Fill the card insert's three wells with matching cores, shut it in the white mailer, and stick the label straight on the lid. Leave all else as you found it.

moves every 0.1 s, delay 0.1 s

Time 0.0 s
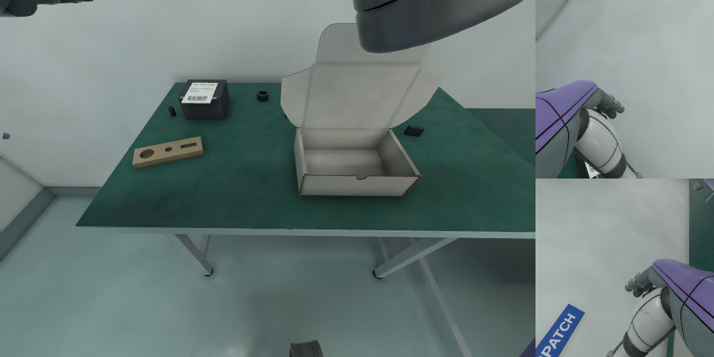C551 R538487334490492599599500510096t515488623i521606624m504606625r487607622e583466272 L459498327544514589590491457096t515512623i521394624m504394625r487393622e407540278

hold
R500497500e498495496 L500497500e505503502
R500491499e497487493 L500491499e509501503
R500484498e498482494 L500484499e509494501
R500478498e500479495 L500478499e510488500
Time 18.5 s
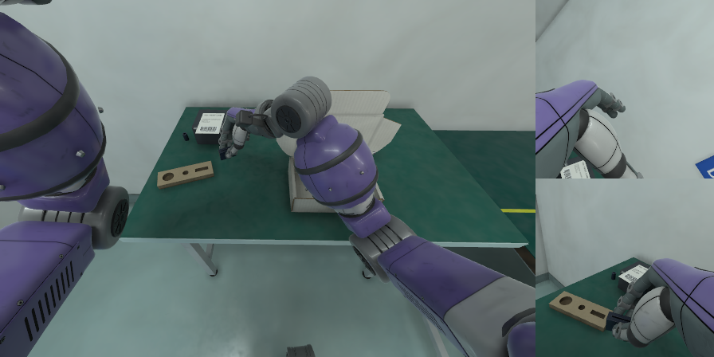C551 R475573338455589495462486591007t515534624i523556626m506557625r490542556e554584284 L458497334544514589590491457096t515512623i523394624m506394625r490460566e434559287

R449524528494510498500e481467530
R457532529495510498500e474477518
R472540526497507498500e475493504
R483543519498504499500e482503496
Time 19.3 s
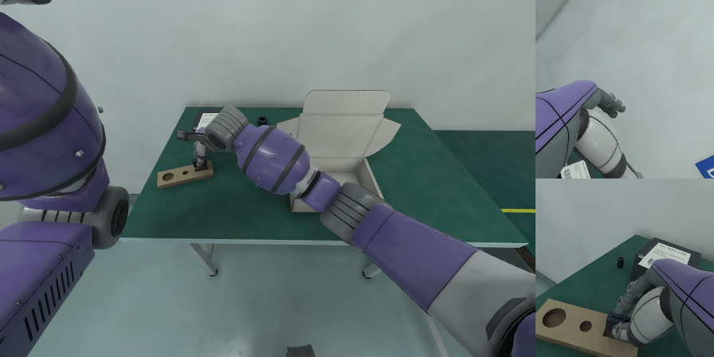C551 R451599354458591493476497597007t515534624i523556626m506557625r490542556e539573294 L458497334544514589590491457096t515512623i523394624m506394625r490460566e434559287

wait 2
R500501499
R500502498501499500500
R500503498t502514495i499490496r500501500
R500504498500499501500
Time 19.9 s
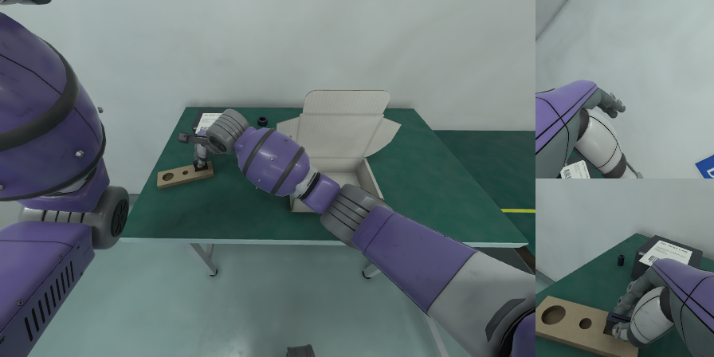C551 R451599354458591493475496597007t515534624i523556626m506557625r490542556e540574294 L458497334544514588590491456096t515512623i523394624m506394625r490460566e434559287

R500504498500499501500
R500504499
R500504500
R500505500
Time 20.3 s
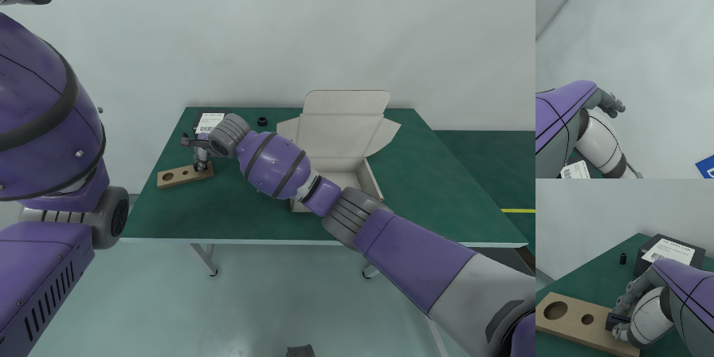C551 R451601353458590493474496596007t515534624i524555625m506557625r490543556e540575293 L458497334544514588590491456096t515512623i523394624m506394625r490460566e434559287

R500504500
R500500500
hold
hold
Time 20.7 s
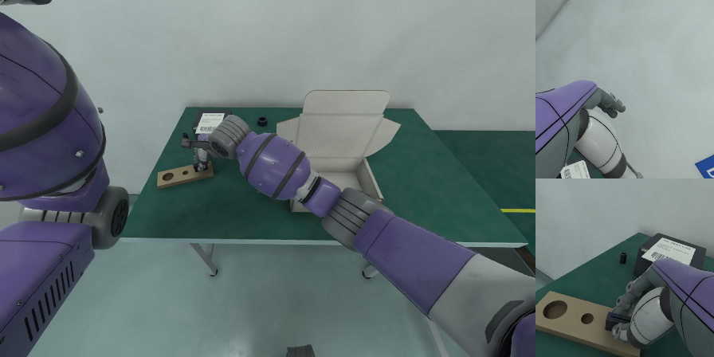C551 R451601353458590493474496596007t515534624i525555625m506557625r490543556e540575293 L458497334544514588590491457096t515512623i523394624m506394625r490460566e434559287

hold
hold
hold
hold
R500501500
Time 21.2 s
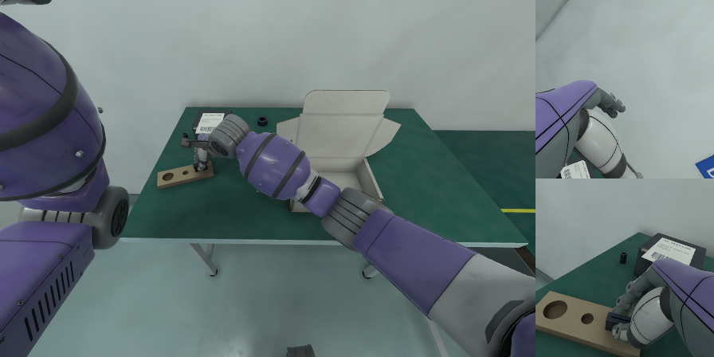C551 R451601353458590493474496596007t515534624i525555625m506557625r490543556e540575293 L458497334544514588590491457096t515512623i523394624m506394625r490460566e434559287

R500502500
R500503500
hold
R500504500
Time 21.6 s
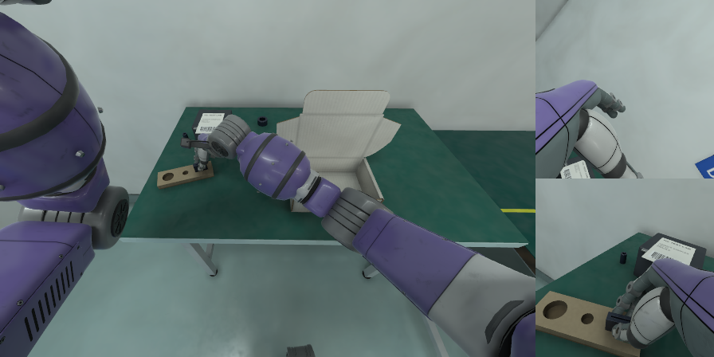C551 R451602353457590493474496596007t515534624i525555625m506557625r490543556e540575293 L458497334544514588590491457096t515512623i523394624m506394625r490460566e434559287

hold
hold
R500497500
R500494500
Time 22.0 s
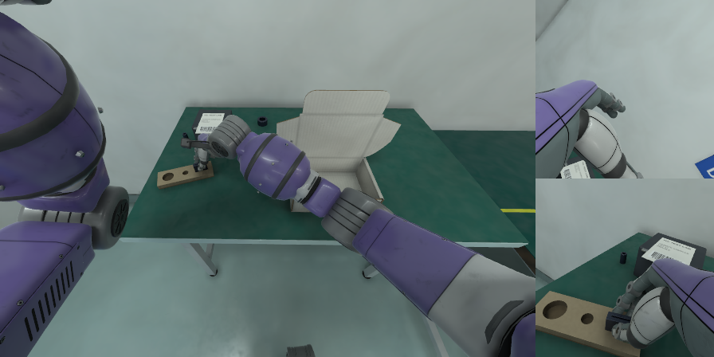C551 R451602353457590493474496596007t515534624i525555625m506557625r490543556e540575293 L458497334544514588590491457096t515512623i523394624m506394625r490460566e434559287

R499495500
hold
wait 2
R500500500
R500503501501502500500t503515496i497490496m500494497
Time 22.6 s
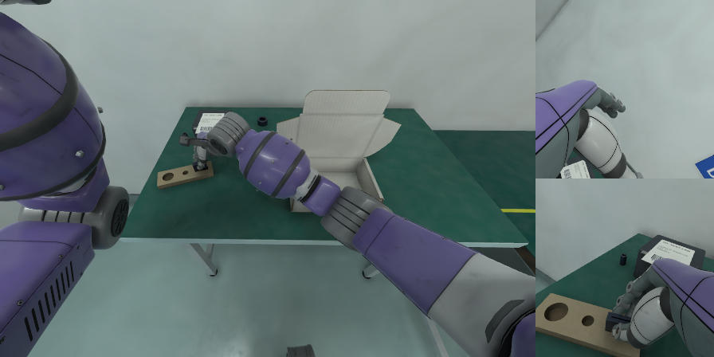C551 R451600353458590492474496596007t515534624i525555625m506557625r490543556e540575293 L458497334544514588590491457096t515512623i523394624m506394625r490460566e434559287

R500505501501503500500
R499506500
R499505500500501500500
R500505500
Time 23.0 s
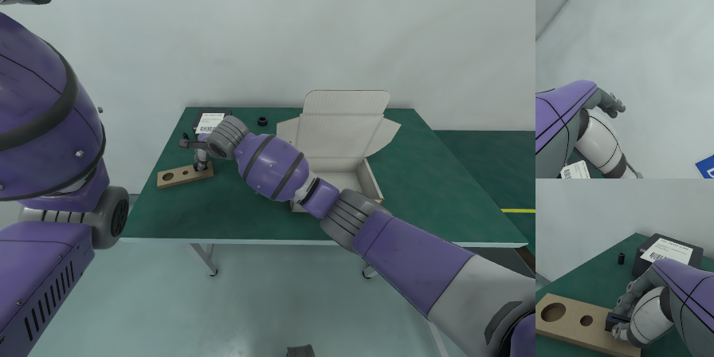C551 R451602353457590494477495597007t515534625i524555625m506557625r490543556e539576292 L458497334544514588590491457096t515512623i523394624m506394625r490460566e434559287

R500504500
hold
hold
Rt501508498i499495498m500497499
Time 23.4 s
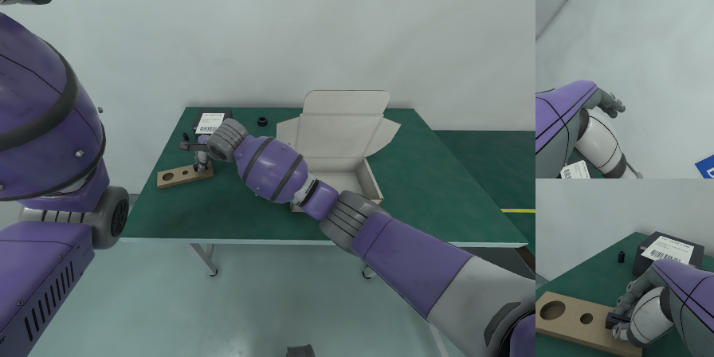C551 R451603354457590495477495597007t515534625i524555625m506556625r490543556e539576292 L458497334544514588590491456096t515512623i523394624m506394625r490460566e434559287

Rt500501500i500501500m500500501
Rt500499500m500501500
Rt500499500i500502500m500502500
Rt500498500i500502500m500503500
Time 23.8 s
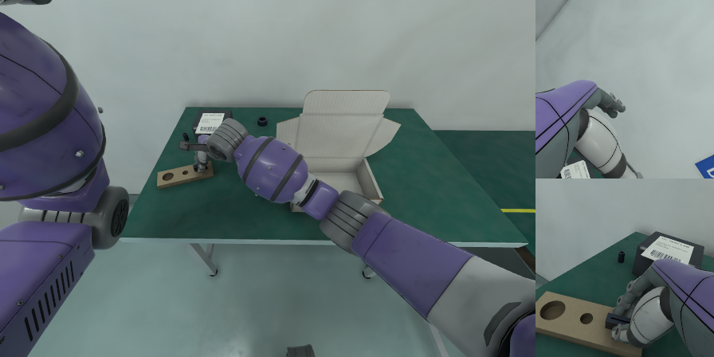C551 R451603354457590495477495597010t515531625i524556625m506557625r490543556e539576292 L458497334544514588590491457096t515512623i523394624m506394625r490460566e434559287

Rt500498499i500503500m500504500
Rt501494499i500508500m500509501r500498504
Rm500510501r500499505
Rt500497500m500510502r500499505
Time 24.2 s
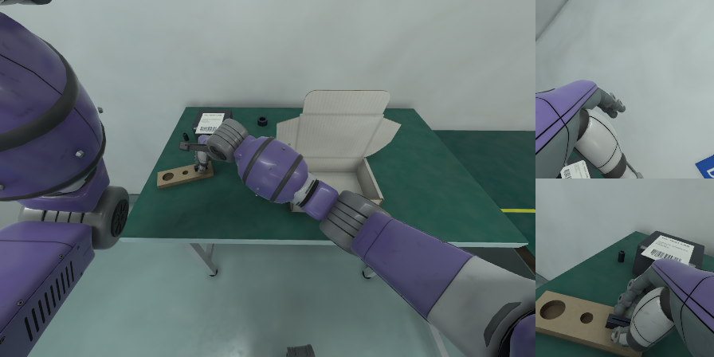C551 R451603353457590495477495597018t515528624i524561625m506561624r490542558e539576292 L458497334544514588590491457096t515512623i523394624m506394625r490460566e434559287

Rt500501500m500508502r500499506
Rm500506502
Rt500502500m500505502r500499504
hold
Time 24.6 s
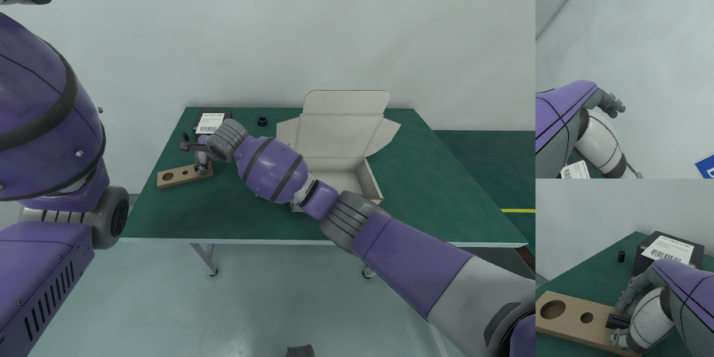C551 R451603353457590495477495597024t515528624i524565625m506567625r490541565e539576292 L458497334544514588590491457096t515512623i523394624m506394625r490460566e434559287

hold
R500491500t500494500i500507500m500510502
R501479500502499500500m499511501
R503464500508495501500m500504500
R508455499515492502500m500497499
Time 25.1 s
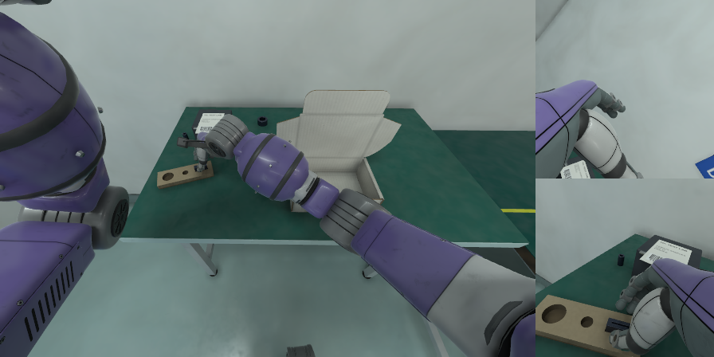C551 R451599353457590496477494597034t515524624i524570625m506576626r490541566e540575293 L458497334544514588590491457096t515512623i523394624m506394625r490460566e434559287

R517447500522489503500e532493508
R524443500525486502500
R528442501523483497500m500498500
R530443502519482493500m500499500
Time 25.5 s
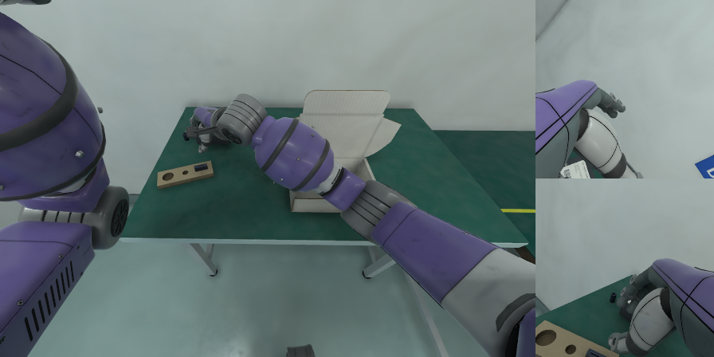C551 R457578354454588515463466586036t515522624i524572625m506573625r490541566e552572296 L458497334544514588590491456096t515512623i523394624m506394625r490460566e434559287

R531445502515483491500
R532444503514483491500
R529448502513485494500e529461511
R525454502511488497500
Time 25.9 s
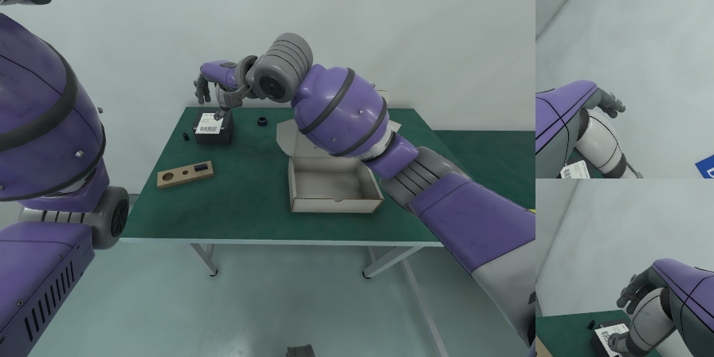C551 R471553355460588526438453563035t515522624i524572625m506572625r490541566e566558302 L458497334544514588590491456096t515512623i523394624m506394625r490460566e434559287

R520463502509492498500
R513474501505495499500
R506487501502497500500
R502497501
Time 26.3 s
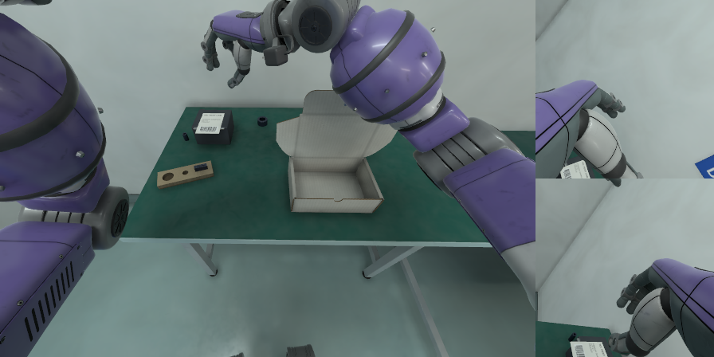C551 R479537356459585533429448547035t515522624i524572625m506572625r490541566e574548304 L458497334544514588590491456096t515512623i523394624m506394625r490460566e434559287

R500500501500500500500
R500501500
hold
hold
B504499495
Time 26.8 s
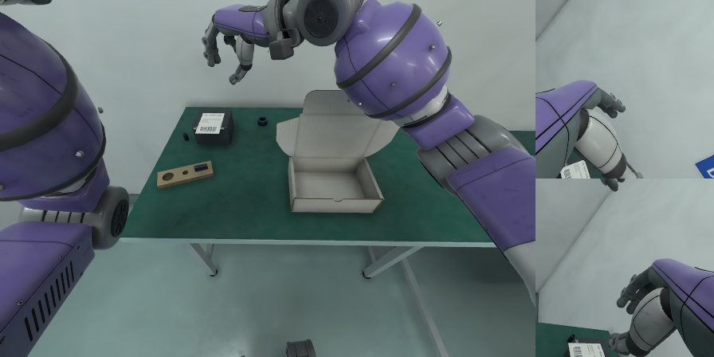C551 R480536356459585533429447546035t515522624i524572625m506572625r490541566e575547304 L458497334544514588590491457096t515512623i523394624m506394625r490460566e434559287

B516494481
B530488463
B539484451
B541484450
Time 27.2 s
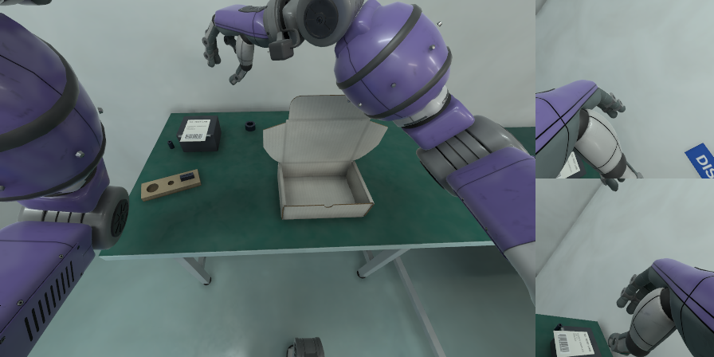C551 R480536356459585533429447546035t515522624i524572625m506572625r490541566e573547304 L458497334544514588590491456096t515512623i523394624m506394625r490460566e432559284

B532488461
B517494479
hold
hold
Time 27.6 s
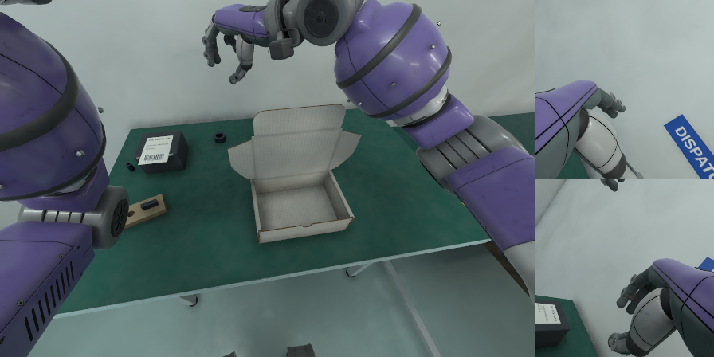C551 R479537356458585532429448547035t515522624i524572625m506572625r490541566e574547303 L458498334544515588590491457096t515512623i523394624m506394625r490460566e434559286

hold
hold
hold
hold
